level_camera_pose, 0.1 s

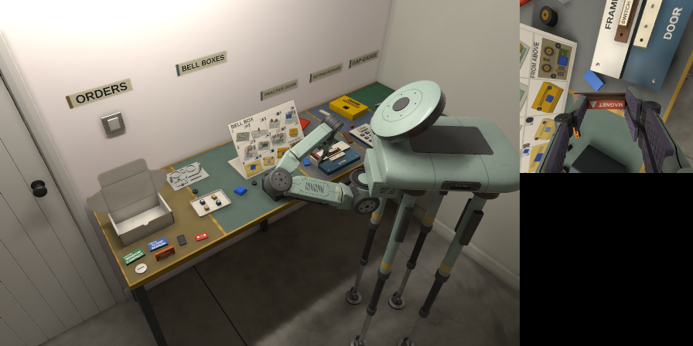R 247 1107 1423, -17 92 36, 72 36 -59, 51. Base. Camera 1221, -1 65 76, 100 2 0
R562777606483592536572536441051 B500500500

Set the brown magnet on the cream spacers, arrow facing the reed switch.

R566775609485591539551541424043
